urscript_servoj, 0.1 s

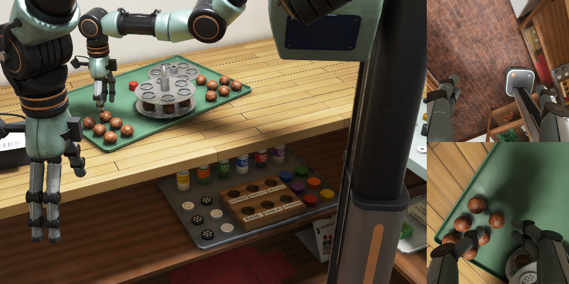R joints 34 13 54 11 -88 83, 584 -360 929, 0 0 -100, -1 -100 0, 44, tips 0 -31 145, 12 30 146, -12 30 146. L joints -33 138 119 116 -39 122, 419 367 1152, 0 0 -100, 0 -100 0, 126, tips 0 75 145, 12 -74 147, -12 -74 147. Torso joints 894. Base. Camera 143 951 1620, 8 -85 -52, -100 -9 -1
servoj([0.5899, 0.2334, 0.9457, 0.1935, -1.5411, 1.4429]) # right
rq_move(166) # right
set_thumb([0.000, -0.031, 0.145]) # right
set_index([0.012, 0.030, 0.146]) # right
set_middle([-0.012, 0.030, 0.146]) # right
servoj([-0.5767, 2.4059, 2.0851, 2.0219, -0.6737, 2.1267]) # left
rq_move(0) # left
set_thumb([0.000, 0.075, 0.145]) # left
set_index([0.012, -0.074, 0.147]) # left
set_middle([-0.012, -0.074, 0.147]) # left
set_torso([0.894])
set_base([0.000, 0.000, 0.0000])

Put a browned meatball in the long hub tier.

servoj([0.5952, 0.2216, 0.9058, 0.1815, -1.5064, 1.4334]) # right
servoj([-0.5754, 2.4043, 2.0862, 2.0206, -0.6750, 2.1278]) # left
set_base([0.000, 0.000, 0.0003])
